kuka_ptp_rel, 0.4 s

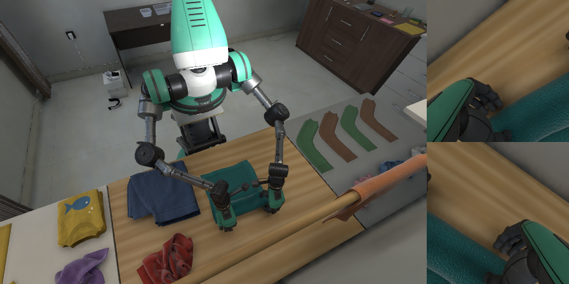R joints 72 25 -64 73 53 -80 47, 607 -89 838, -31 10 -94, 95 -4 -32, 41, tips 15 19 124, 21 75 126, 4 75 125, -12 75 122, -28 77 109. L joints 72 22 -62 69 54 -79 39, 616 89 838, -33 -8 -94, -95 4 32, 39, tips 15 -20 124, 21 -74 126, 4 -74 125, -12 -74 122, -27 -76 109. Torso joints 227. Base. Camera 831 -265 1738, -55 25 -80, 40 92 1

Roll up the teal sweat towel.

R: PTP_REL {A1 -1.05, A2 0.70, A3 -0.02, A4 0.43, A5 0.34, A6 -0.14, A7 -0.26}
R: GRIP(47.9)
R: SET_thumb({thumb_x 0.0, thumb_y -1.0, thumb_z 0.0})
R: SET_index({index_x 0.0, index_y 1.0, index_z 0.0})
R: SET_middle({middle_x 0.0, middle_y 1.5, middle_z 0.0})
R: SET_ring({ring_x 0.0, ring_y 1.0, ring_z 0.0})
R: SET_little({little_x 0.0, little_y 1.0, little_z 0.0})
L: PTP_REL {A1 -0.17, A2 -1.68, A3 -0.30, A4 -2.74, A5 0.19, A6 0.23, A7 -0.85}
L: GRIP(40.3)
